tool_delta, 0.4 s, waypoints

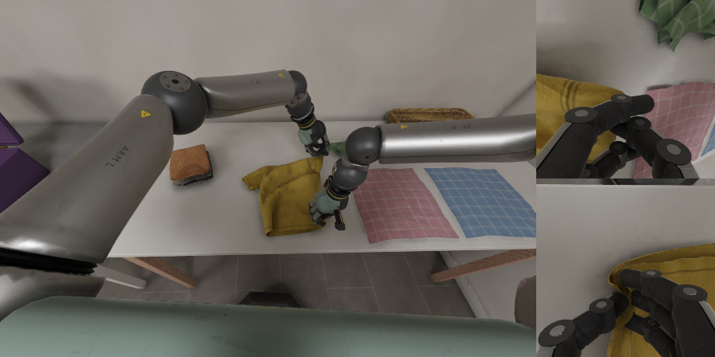R 176 571 282, -6 100 0, -99 -6 -9, 0, tips 0 -7 143, 23 4 145, 0 11 147, -23 3 144. L 199 497 517, 49 87 5, 87 -49 7, 0, tips 0 -7 141, 23 14 138, 0 -19 152, -23 15 139. Base. Camera 611, 0 79 61, 100 0 0

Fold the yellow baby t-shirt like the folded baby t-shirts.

R500490504t500505498i500500500m500492497r500501501 L500503532500500500500t500491493i500495503m500530488r500494503 B500500500
